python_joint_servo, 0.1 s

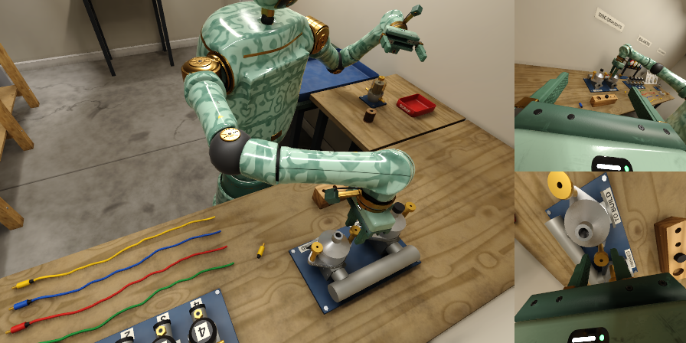R joints 100 31 -87 70 -127 114 123, 596 -219 144, 1 2 -100, -85 53 0, 38. L joints -1 49 50 130 -83 77 -39, 379 326 333, 63 -78 -7, -76 -63 16, 110. Torso joints 317. Base. Camera 656 -627 701, -47 49 -74, 70 71 3
right.servo_j([1.752, 0.546, -1.526, 1.215, -2.210, 1.997, 2.142])
right.gripper.move(0.038)
left.servo_j([-0.021, 0.862, 0.873, 2.274, -1.441, 1.342, -0.687])
left.gripper.move(0.110)
torso.move(0.317)
base.move(0.000, 0.000, 0.000)

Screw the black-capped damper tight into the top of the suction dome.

right.servo_j([1.787, 0.542, -1.532, 1.217, -2.203, 2.030, 2.124])
left.servo_j([-0.021, 0.861, 0.875, 2.275, -1.440, 1.343, -0.688])
